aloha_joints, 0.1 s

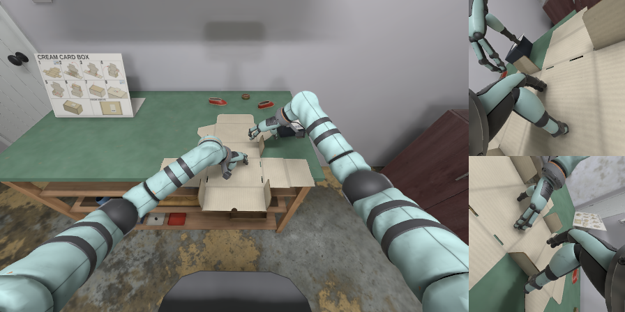R joints 60 22 -20 58 94 -91 -47, 626 -108 917, 28 0 -96, 0 100 0, 81, tips 13 -10 103, 17 88 105, 3 89 105. L joints 48 19 -42 82 60 -72 22, 530 -4 833, 2 -2 -100, -67 74 -2, 81, tips 13 6 103, 18 -89 104, 3 -89 105. Torso joints 266. Base. Head 1 44. Camera 124 1 1390, 65 1 -76, 1 -100 0
[0.830, 0.336, -0.732, 1.437, 1.053, -1.252, 0.389, 1.00, 0.013, 0.006, 0.103, 0.018, -0.089, 0.104, 0.003, -0.089, 0.105, 1.045, 0.393, -0.356, 1.013, 1.640, -1.583, -0.820, 1.00, 0.013, -0.010, 0.103, 0.017, 0.088, 0.105, 0.003, 0.089, 0.105, 0.266, 0.000, 0.000, 0.000, 0.012, 0.765]

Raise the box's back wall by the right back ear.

[0.834, 0.329, -0.738, 1.405, 1.061, -1.256, 0.381, 1.00, 0.013, 0.006, 0.103, 0.018, -0.090, 0.104, 0.002, -0.087, 0.106, 1.046, 0.388, -0.355, 0.997, 1.636, -1.576, -0.836, 0.97, 0.013, -0.005, 0.104, 0.017, 0.082, 0.106, 0.003, 0.083, 0.105, 0.266, 0.000, 0.000, 0.000, 0.012, 0.765]
